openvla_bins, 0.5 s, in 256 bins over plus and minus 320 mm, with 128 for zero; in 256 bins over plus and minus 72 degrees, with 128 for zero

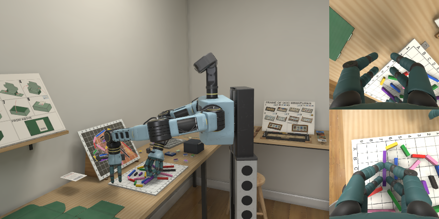R -69 346 1311, -24 94 -26, -82 -5 57, 0, tips 19 -6 130, 19 7 131, -19 11 131, -19 -10 131. L -243 346 1241, 4 99 15, -20 -14 97, 25, tips 19 21 131, 19 -21 131, -19 -21 131, -19 21 131. Base. Camera 585, -4 -99 -15

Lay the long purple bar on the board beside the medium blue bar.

128 128 129 128 128 128 0 128 128 128 128 128 128 128 128 128 128 128 128 128 128 128 128 128 128 58 128 128 128 128 128 128 128 128 128 128 128 128 128 128 128
